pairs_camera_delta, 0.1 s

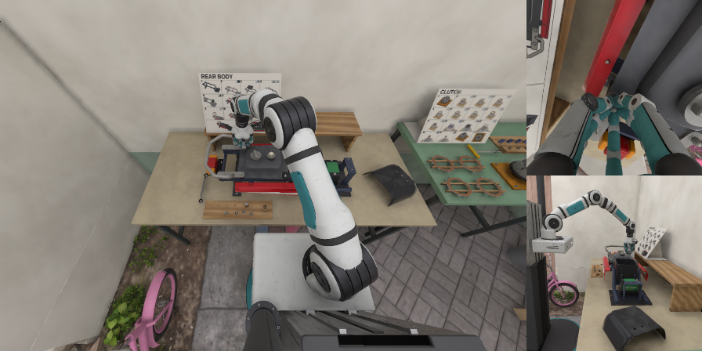R -108 -167 952, -6 51 86, -46 75 -47, 8, tips 0 -12 146, 10 -5 147, 7 9 146, -8 9 147, -12 -4 147. Base. Head 0 57. Camera 906, 0 -54 -84

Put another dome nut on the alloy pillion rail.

position x=+1 y=+0 z=+0 rotation rx=-0.1 ry=+0.6 rz=+0.8 grip=-8 thumb thumb_x=+0 thumb_y=+1 thumb_z=+0 index index_x=+0 index_y=+0 index_z=+1 middle middle_x=+0 middle_y=-1 middle_z=+0 ring ring_x=+1 ring_y=+0 ring_z=+0 little little_x=+1 little_y=+0 little_z=+0 | base forward=+0 left=+0 turn_left=+0.0
